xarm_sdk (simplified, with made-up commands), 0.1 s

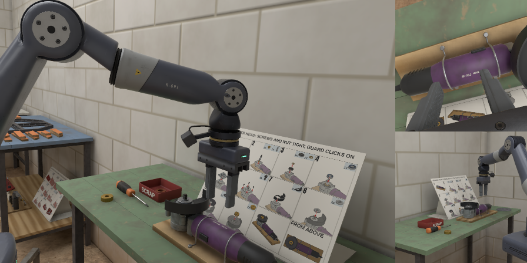R 608 -44 157, 1 0 -100, -40 92 0, 49. Camera 348 -617 411, 32 93 -17, 95 -32 6
arm.set_servo_cartesian([608.4, -43.9, 157.1, -180.0, 0.4, -156.3])
arm.set_gripper_position(378)

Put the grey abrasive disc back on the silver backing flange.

arm.set_servo_cartesian([621.5, -94.8, 149.1, -179.7, 0.1, -156.3])
arm.set_gripper_position(364)
